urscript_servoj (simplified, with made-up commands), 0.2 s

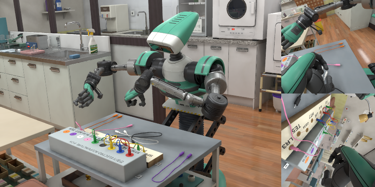R joints 92 76 -73 119 59 -26 -44, 644 -228 174, 89 -17 -42, 18 98 0, 12, tips 17 28 106, 18 66 107, 7 43 74, -10 40 66, -22 40 58. L joints 88 34 -58 109 103 -79 0, 419 -25 148, -36 -7 -93, -20 98 0, 8, tips 17 -30 106, 18 -63 108, 7 -44 75, -10 -40 66, -22 -39 59. Torso joints 113. Base. Camera 1573 1043 676, -71 -64 -28, -66 75 -5
right: servoj([1.6067, 1.3288, -1.2697, 2.0752, 1.0276, -0.4566, -0.7639])
right: rq_move(224)
right: set_thumb([0.017, 0.028, 0.106])
right: set_index([0.018, 0.066, 0.107])
right: set_middle([0.007, 0.043, 0.074])
right: set_ring([-0.010, 0.040, 0.066])
right: set_little([-0.022, 0.040, 0.058])
left: servoj([1.5317, 0.5955, -1.0169, 1.9069, 1.8061, -1.3790, 0.0010])
left: rq_move(233)
left: set_thumb([0.017, -0.030, 0.106])
left: set_index([0.018, -0.063, 0.108])
left: set_middle([0.007, -0.044, 0.075])
left: set_ring([-0.010, -0.040, 0.066])
left: set_little([-0.022, -0.039, 0.059])
set_torso([0.113])
set_base([0.000, 0.000, 0.0000])

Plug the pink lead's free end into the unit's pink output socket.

right: servoj([1.6196, 1.3217, -1.2704, 2.0624, 1.0621, -0.4751, -0.8020])
right: rq_move(223)
right: set_index([0.019, 0.067, 0.107])
right: set_middle([0.007, 0.044, 0.074])
right: set_little([-0.021, 0.040, 0.058])
left: servoj([1.5104, 0.4254, -1.1074, 1.7795, 1.8195, -1.3759, -0.1058])
left: rq_move(232)
left: set_thumb([0.017, -0.030, 0.107])
left: set_little([-0.021, -0.039, 0.060])
set_base([0.000, 0.000, -0.0002])
